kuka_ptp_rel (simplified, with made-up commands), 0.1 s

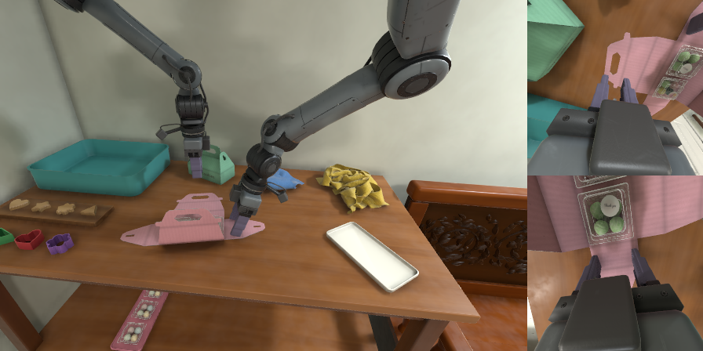R joints 48 23 -104 78 -39 -13 26, 327 -41 17, -11 33 -94, 95 31 0, 57. L joints 75 15 -124 78 -50 -6 82, 452 116 100, -1 0 -100, -95 -30 1, 25. Torso joints 612. Base. Camera -198 -188 474, 87 12 -48, 16 -99 4

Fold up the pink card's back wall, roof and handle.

R: PTP_REL {A1 -0.08, A2 -0.16, A3 -0.03, A4 -0.32, A5 0.11, A6 0.11, A7 -0.12}
R: GRIP(57.2)
L: PTP_REL {A1 -2.83, A2 -0.55, A3 1.77, A4 -4.17, A5 -0.08, A6 -0.23, A7 -3.14}
SET_torso({t1 1.2})
